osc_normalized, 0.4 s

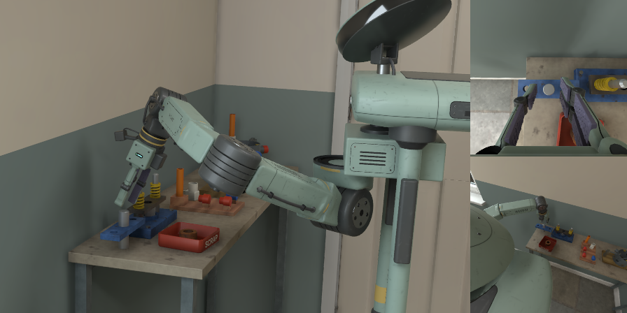R 728 -63 130, 41 -6 -91, -14 -99 0, 42. Base. Camera 269 1690 600, 11 -97 -20, -99 -12 4

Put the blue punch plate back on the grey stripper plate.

[0.000, 0.000, -0.147, 0.000, 0.000, 0.000, 0.31, 0.000, 0.000, 0.000]
